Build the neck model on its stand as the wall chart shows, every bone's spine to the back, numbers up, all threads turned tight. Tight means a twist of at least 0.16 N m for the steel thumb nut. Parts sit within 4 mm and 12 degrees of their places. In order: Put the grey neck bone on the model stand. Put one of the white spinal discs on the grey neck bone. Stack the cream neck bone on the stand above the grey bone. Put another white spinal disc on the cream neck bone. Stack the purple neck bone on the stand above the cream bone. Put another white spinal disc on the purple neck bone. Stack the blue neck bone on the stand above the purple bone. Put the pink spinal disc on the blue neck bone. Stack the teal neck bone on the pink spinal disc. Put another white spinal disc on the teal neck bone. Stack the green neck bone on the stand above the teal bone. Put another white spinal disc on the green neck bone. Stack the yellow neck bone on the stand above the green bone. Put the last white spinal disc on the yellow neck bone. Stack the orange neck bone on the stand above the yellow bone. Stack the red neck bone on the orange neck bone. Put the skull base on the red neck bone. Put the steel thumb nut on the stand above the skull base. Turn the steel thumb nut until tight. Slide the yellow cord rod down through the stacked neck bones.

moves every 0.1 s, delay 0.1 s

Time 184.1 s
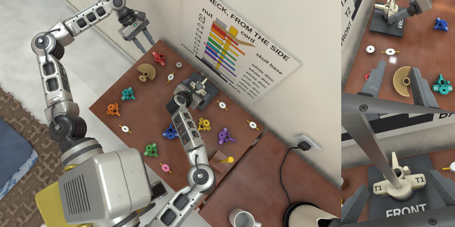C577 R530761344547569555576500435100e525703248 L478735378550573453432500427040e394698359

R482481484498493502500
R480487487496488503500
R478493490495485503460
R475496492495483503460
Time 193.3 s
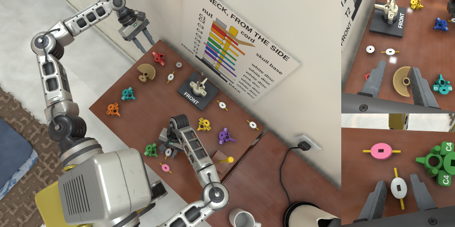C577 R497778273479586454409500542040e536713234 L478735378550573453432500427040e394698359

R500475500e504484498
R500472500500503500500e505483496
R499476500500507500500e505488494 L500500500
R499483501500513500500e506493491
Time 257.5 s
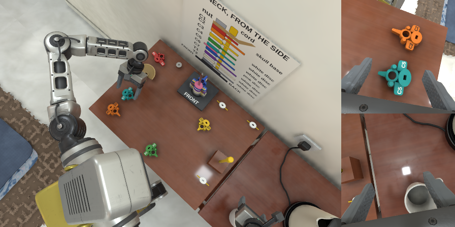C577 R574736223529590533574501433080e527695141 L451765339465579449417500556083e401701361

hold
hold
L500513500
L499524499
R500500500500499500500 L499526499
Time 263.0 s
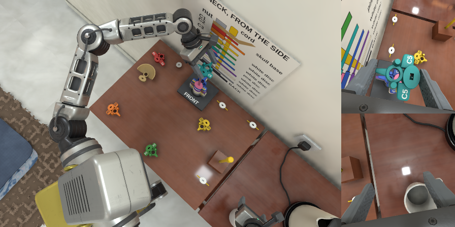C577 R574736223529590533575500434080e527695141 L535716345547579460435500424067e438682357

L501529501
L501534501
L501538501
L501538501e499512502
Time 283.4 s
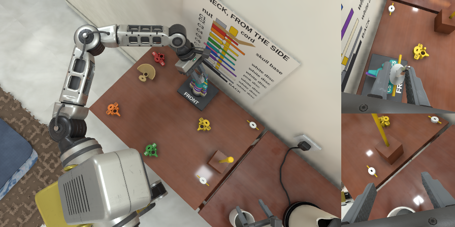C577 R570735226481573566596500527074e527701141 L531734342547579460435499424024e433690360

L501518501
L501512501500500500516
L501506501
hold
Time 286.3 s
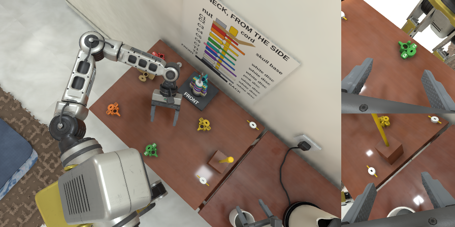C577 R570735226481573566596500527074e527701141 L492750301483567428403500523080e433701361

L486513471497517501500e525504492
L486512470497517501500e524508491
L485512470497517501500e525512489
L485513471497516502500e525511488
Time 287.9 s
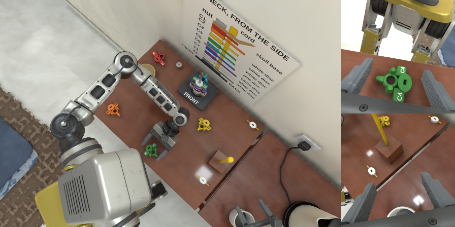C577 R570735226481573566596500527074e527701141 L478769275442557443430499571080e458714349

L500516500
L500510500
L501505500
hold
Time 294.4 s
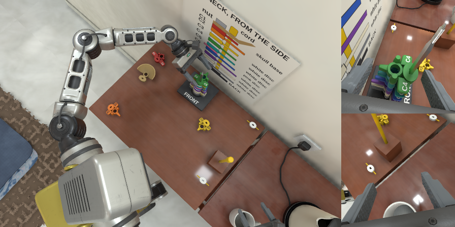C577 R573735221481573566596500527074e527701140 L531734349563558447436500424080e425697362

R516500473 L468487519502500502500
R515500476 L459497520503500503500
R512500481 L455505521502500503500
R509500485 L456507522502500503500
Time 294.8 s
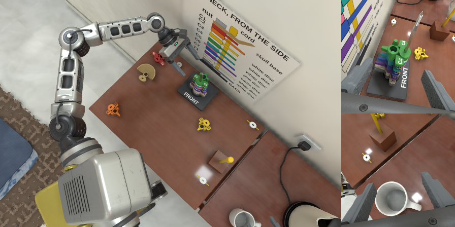C577 R579735210481573566596500527074e526701140 L518729356561561449436501423080e415696363

R505500492 L457507523502500503500
L458505525502500503500
R500500500 L459506525502501503500
L461506524503502504500
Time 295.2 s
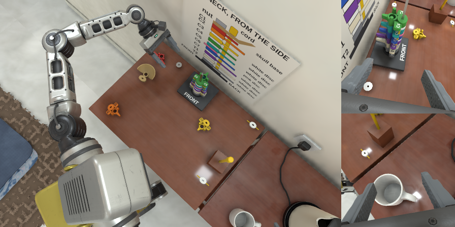C577 R582735206481573566596500527074e527701140 L499732366559565452436500423080e401698361

L466505520503503504500
L471504517504504504500
L476504513504503504500
L482503509503502504500
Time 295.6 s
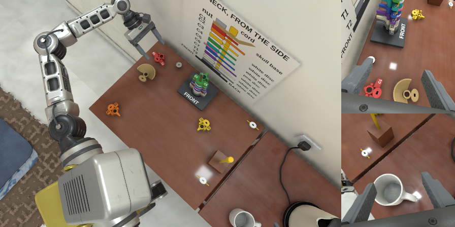C577 R582735206481573566596500527074e527701140 L482734376553571453433501426080e394699359

L490502505
L497500502500501501500
hold
hold
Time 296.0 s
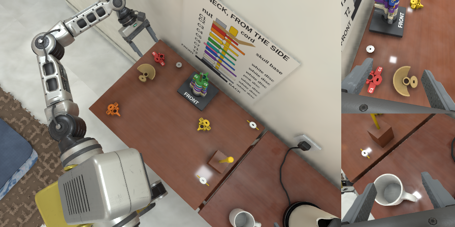C577 R582735206481573566596500527074e527701140 L478735378550573453431500427080e394699359

hold
R500495500e499493499 L500495500e500492499
R500487500e499485499 L500487500e500484499
R500480500e500478500 L500479500e500478500
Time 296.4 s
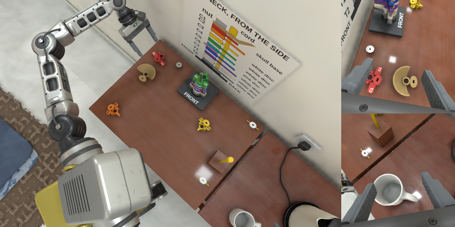C577 R582733206481573566596500527074e527698140 L478733378549573453431500427080e394695359

R500476500e500477500 L500476500e500476500
R500475500e500476500 L500476500e500476500
R500479500e500477500 L500478500e500477500
R500484500e500482500 L500485500e499482500
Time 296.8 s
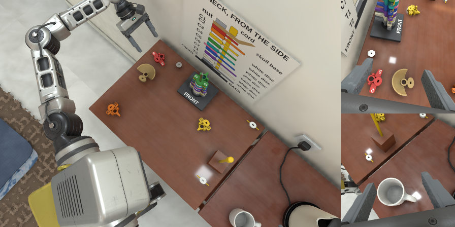C577 R582722206481573566596500527074e527688140 L478723378550573453431500427080e394685359

hold
hold
hold
L500498500
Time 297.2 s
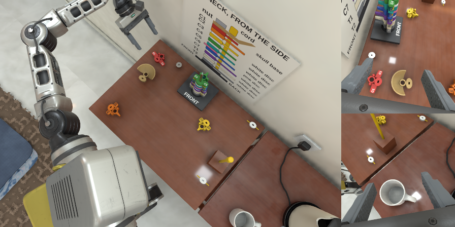C577 R582720206481573566596500527074e527686140 L478720378549573453431500427080e394683359

hold
hold
B500500507
B500500519
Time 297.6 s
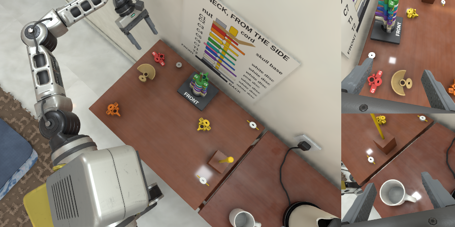C577 R582720207481573566596500527074e527686141 L478720378550573453431500427080e393683359

R500500501 B500500533
L499500501 B500500546
R500500502 B500500557
L499500500 B500500564
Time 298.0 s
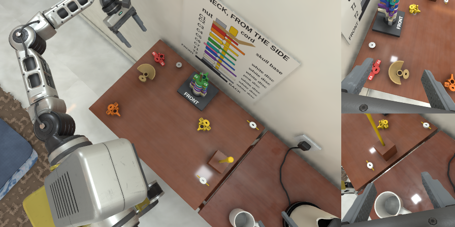C577 R584720223474573563593500538074e539686154 L461720382554573459440500420080e377683352

L499500500 B500500570
B500500573
B500500573
B500500571
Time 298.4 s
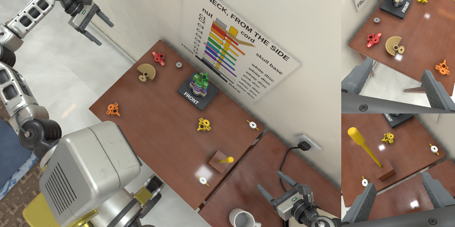C577 R583720256461573556582500557074e554686179 L429720384562573472459500409080e352683337

B500500566
B500500558
B500500548
B500500537
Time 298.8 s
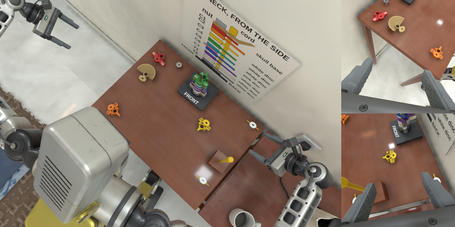C577 R577720281452573548571500570074e561686197 L403720381566573483475500403080e338683324

R501500499 L501500500 B500500524
B500500511
R501500499 L502500500
hold
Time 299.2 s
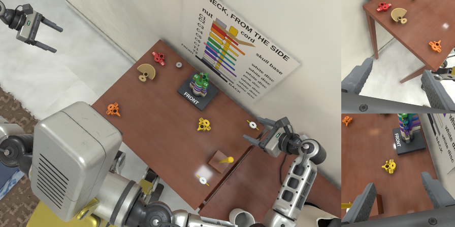C577 R573720292448573544565500576074e563686207 L391720378567573488483500401080e332683316

hold
hold
R502504502500504499506
R504508504499509499500
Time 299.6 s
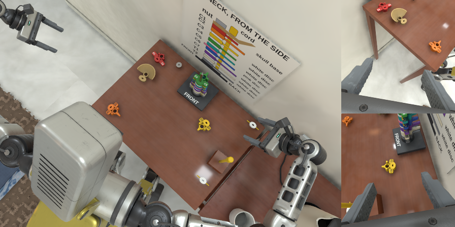C577 R573720292449573545566500575075e563686206 L392720378567573488483500401080e332683316

R506511505499512499500
R507513507499514499500
R509516507498516498500
R510517508498518498500
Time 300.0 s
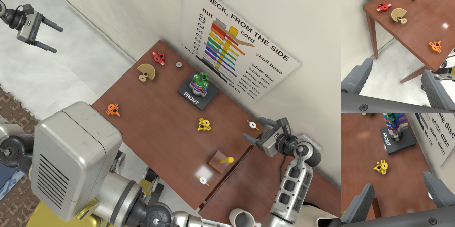C577 R575724294458575551577500564080e563686204 L392720378567573488483500401080e332683316

R510518508498518499500
R510518508498518499500
R510518507498518499500
R509517507498518499500
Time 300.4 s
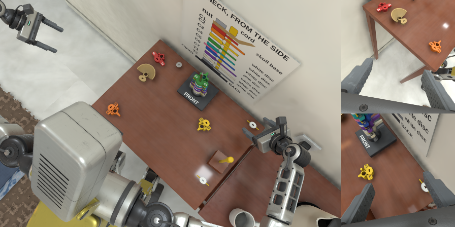C577 R580733298476577559593500537080e562687201 L392720378567573488483500401080e332683316

R509518507497518499500
R510518507497518499500
R510518507497518500500
R510518506497518500500
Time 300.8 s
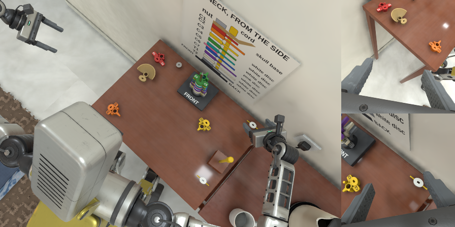C577 R584740301492580560599500514080e562688202 L392720378567573488483500401080e332683316

R510518506498518500500
R509517506498518500500
R509518506498518500500
R509518506497519500500
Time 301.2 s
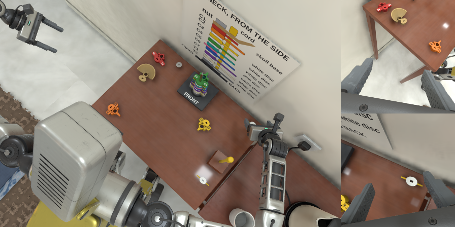C577 R588749304509582556599500484080e563689206 L392720378567573488483500401080e332683316

R509518505497519501500
R509518505498518501500
R508518504498518501500e502503515
R507518503498517501500e502502517
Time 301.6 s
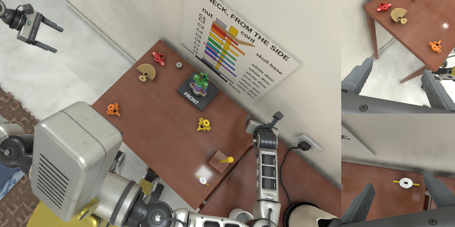C577 R592756306521584550592500460080e564691211 L392720378567573488483500401080e332683316

R506516502498515501500
R503514501498513501500
R502511500499511501500
R501508500499508501500
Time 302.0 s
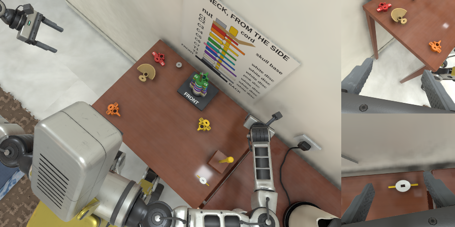C577 R594763307530586541580500440080e564693218 L392720378567573488483500401080e332683316

hold
R500502500500501500500
hold
hold
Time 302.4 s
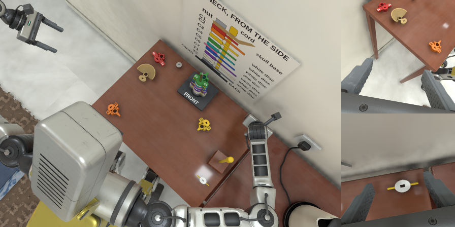C577 R595765307533587538576500435080e564694220 L392720378567573488483500401080e332683316

R501512500
R501523500
R501526500
R500521500
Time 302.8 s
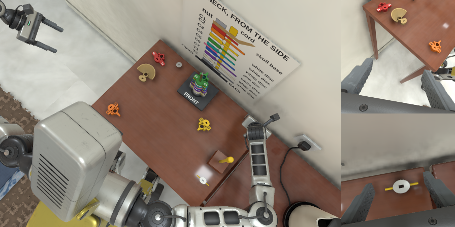C577 R595770307533587538576500435080e564695221 L392720378567573488483500401080e332683316

R500515500
R500509500
R500504500
hold
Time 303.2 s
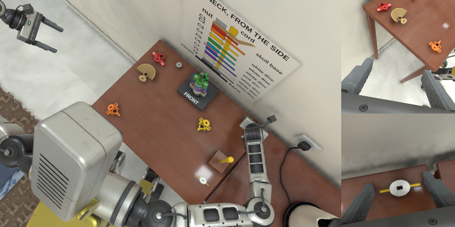C577 R595777307533586538576500435080e564698223 L392720378567573488483500401080e332683316

R500500500
R500500500500500500471
hold
hold
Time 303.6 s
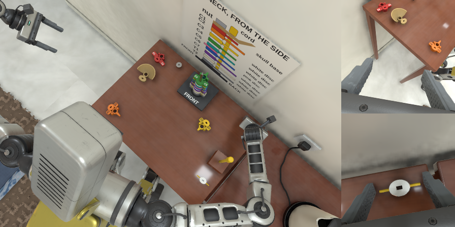C577 R595778307533586538576500435065e564698223 L392720378567573488483500401080e332683316

hold
R500498500
R500491500
R500482500
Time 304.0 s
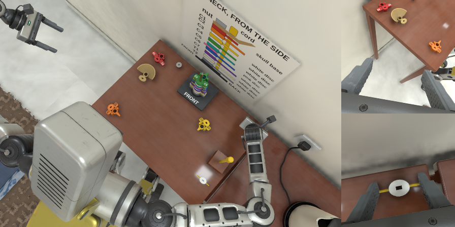C577 R595776307533586538576500435064e564698223 L392720378567573488483500401080e332683316

R497473501
R493466502
R484461504500501500500
R476459507500501499500
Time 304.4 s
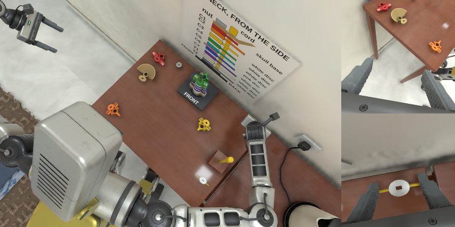C577 R591762308533586538575500434064e564693219 L392720378567573488483500401080e332683316

R470459509500500499500e501488498
R467459510e501489502
R465461510500500500500e501490507
R464462511e501490511
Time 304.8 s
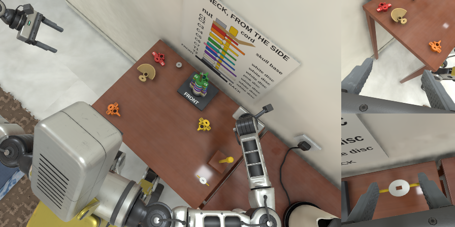C577 R579746312534586539575500434064e565690219 L392720378567573488483500401080e332683316

R463462513
R462463513
R462464514499499501500
R462465515
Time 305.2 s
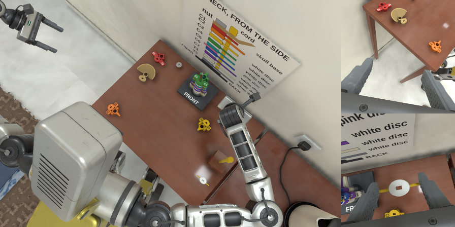C577 R561728318534586539576500435064e565684228 L392720378567573488483500401080e332683316

R462466516
R462466518500499500500
R463468522e490481536
R464471525499499501500
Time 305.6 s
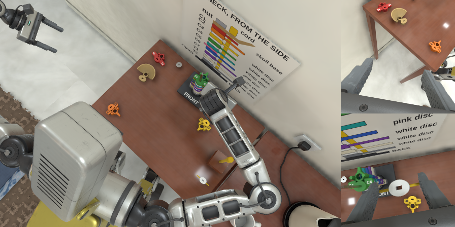C577 R544713325533586539576500435064e561678243 L392720378567573488483500401080e332683316

R468477529
R474485532
R482495532
R489503528
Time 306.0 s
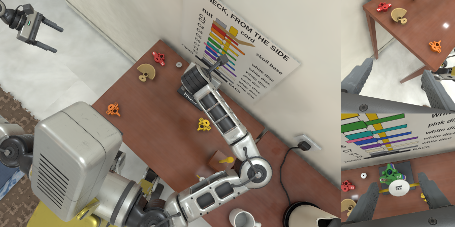C577 R533706337532587538577500436064e556673256 L392720378567573488483500401080e332683316

R495509519
R498510510
R500507504
hold
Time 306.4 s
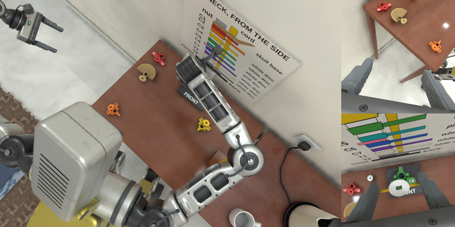C577 R531709344532587538577500436064e551674263 L392720378567573488483500401080e332683316

R500500500
hold
R500501500
R500506500
R500512500
R500515500
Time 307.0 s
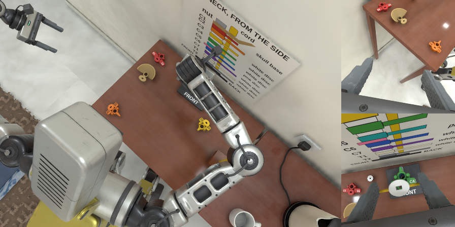C577 R531710344532587538577500436064e551675263 L392720378567573488483500401080e332683316

R500515500
R500517500
R500521499
R500526499
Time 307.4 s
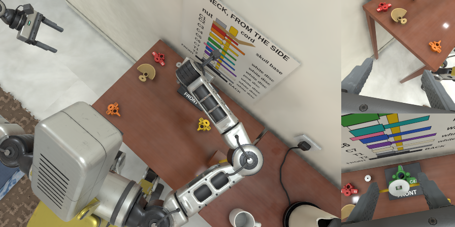C577 R531718344532587538577500436064e552679263 L392720378567573488483500401080e332683316

R499530499
R499529500
R500525499
R499518499
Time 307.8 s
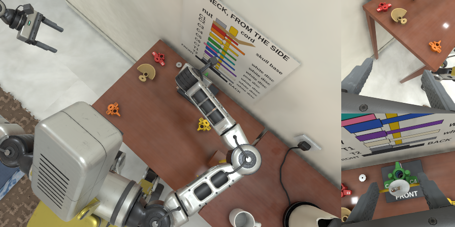C577 R531729344532587538577500436064e553684263 L392720378567573488483500401080e332683316

R499512499500500500516
R499507500
hold
hold
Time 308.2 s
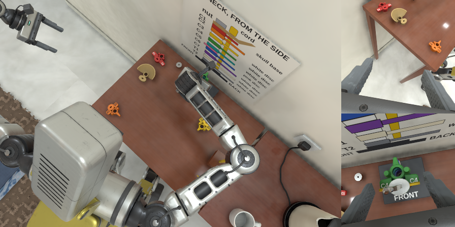C577 R531735344532586538577500436080e553687263 L392720378567573488483500401080e332683316

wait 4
R501500500
hold
hold
hold
Re500490500 Le500500500
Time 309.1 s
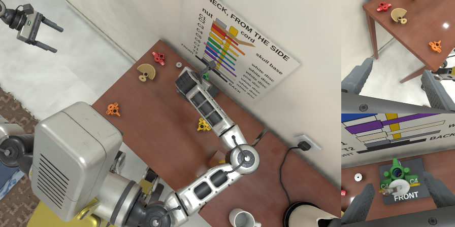C577 R531735344532587538577500436080e553687263 L392720378567573488483500401080e332683316

Re500480499
Re498477501
Re497476501
Re495474502
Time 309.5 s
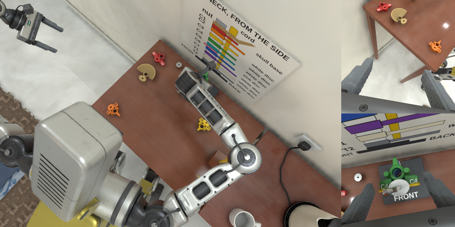C577 R531735344532586538577500436080e552677263 L392720378567573488483500401080e332683316

Re494475502
Re493476502
hold
Re498493500
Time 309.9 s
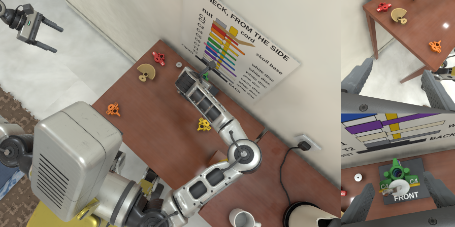C577 R531735344532586539577500436080e549668264 L392720378567573488483500401080e332683316

hold
hold
hold
R494491493
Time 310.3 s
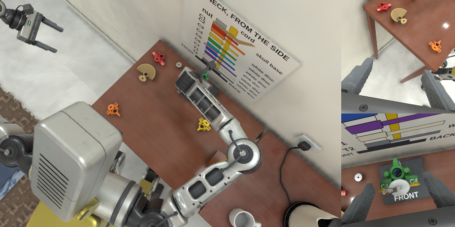C577 R531735344532587538577500436080e549667264 L392720378567573488483500401080e332683316

R489482486
R487479484500496500500
R488482484500492500500
R492490486500487500500
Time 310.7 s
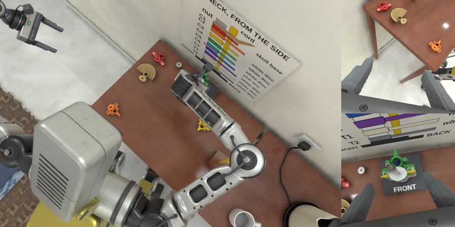C577 R527728339531586540579500439080e550664261 L392720378567573488483500401080e332683316

R496499487500483500500
R500504488500481500500
R502507489499481500500
R502509490499481501500e510506479
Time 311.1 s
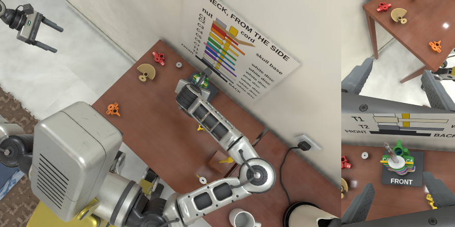C577 R525728332518587547593500464080e557666250 L392720378567573488483500401080e332683316

R502510490499481501500
R502509490498481500500
R502510491498482500500
R502510492498482501500
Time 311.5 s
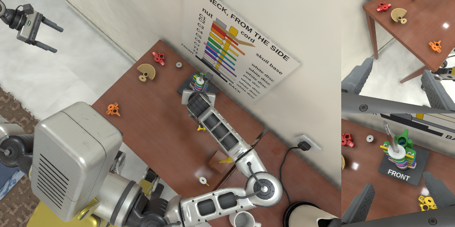C577 R526732328504588548600500492080e560669242 L392720378567573488483500401080e332683316

R502510491497481500500
R503509491497481500500
R503509491497481500500
R502510491497481499500
